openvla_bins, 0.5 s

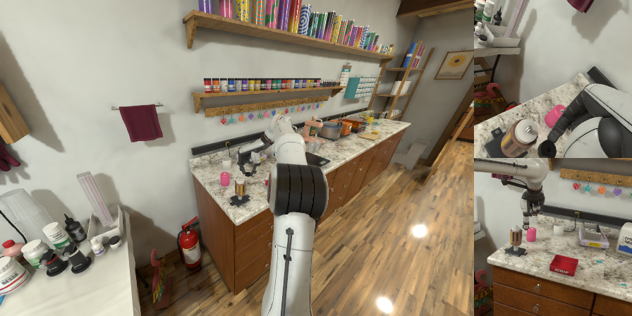R 58 73 821, 0 90 44, -86 -22 45, 13, tips 22 43 176, 22 90 178, 9 64 89, -15 61 79, -31 59 72. Base. Camera 599, 0 -89 -45

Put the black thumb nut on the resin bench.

159 184 181 128 128 128 0 128 128 128 128 128 128 128 128 128 128 128 128 128 128 128 128 128 128
